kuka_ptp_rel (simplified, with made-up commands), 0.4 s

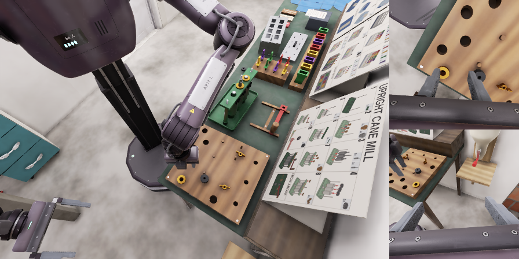R joints 49 87 -88 106 -10 23 55, 462 -284 213, 47 67 -57, 82 -57 0, 110. L joints 65 23 -97 86 -72 -21 -62, 422 68 89, -1 1 -100, 55 83 0, 49. Torso joints 829. Base. Camera 680 18 766, -47 20 -86, 53 84 -9

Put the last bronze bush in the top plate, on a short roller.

R: PTP_REL {A1 0.03, A2 0.03, A3 0.02, A4 0.23, A5 -0.05, A6 -0.24, A7 0.01}
L: PTP_REL {A1 -3.08, A2 -9.59, A3 -1.96, A4 -13.39, A5 4.61, A6 0.33, A7 -3.90}
